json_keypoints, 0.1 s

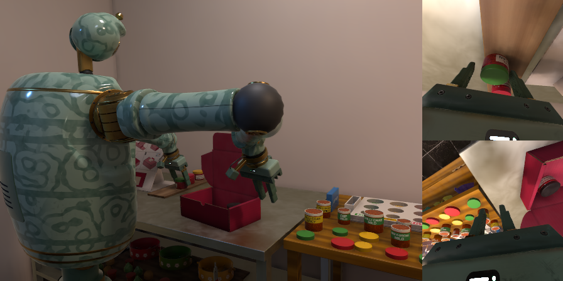R 447 -299 985, 41 8 -91, -11 99 4, 30. L 557 325 901, 35 2 -94, -9 100 -1, 76. Base. Camera -266 -974 1273, 60 79 -12, 79 -61 -4
{"right": {"points": [397.7, -308.8, 1093.8, 450.1, -324.1, 984.0, 444.7, -274.3, 986.0]}, "left": {"points": [515.1, 322.5, 1013.2, 552.4, 372.9, 900.4, 561.4, 277.8, 901.3]}, "base": [0.0, 0.0, 0.000]}

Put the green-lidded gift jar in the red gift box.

{"right": {"points": [397.7, -308.7, 1093.8, 450.1, -324.1, 984.0, 444.7, -274.2, 985.9]}, "left": {"points": [515.5, 322.3, 1010.0, 553.1, 372.7, 897.2, 562.0, 277.6, 898.1]}}
